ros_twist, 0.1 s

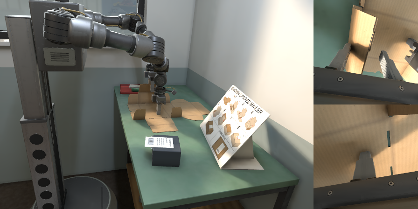R 530 -3 865, 1 0 -100, 1 -100 0, 0. L 512 152 961, 1 -6 -100, 1 -100 6, 60. Base. Camera 203 -1137 1407, 24 89 -38, 97 -24 6

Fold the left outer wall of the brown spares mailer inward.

right_twist: {linear: {x: 0.000, y: 0.000, z: 0.000}, angular: {x: 0.00, y: 0.00, z: 0.00}}
right_gripper: {position: 0.000}
left_twist: {linear: {x: 0.033, y: 0.003, z: 0.194}, angular: {x: 0.00, y: 0.00, z: 0.00}}
left_gripper: {position: 0.020}
cmd_vel: {linear: {x: 0.000, y: 0.000}, angular: {z: 0.00}}
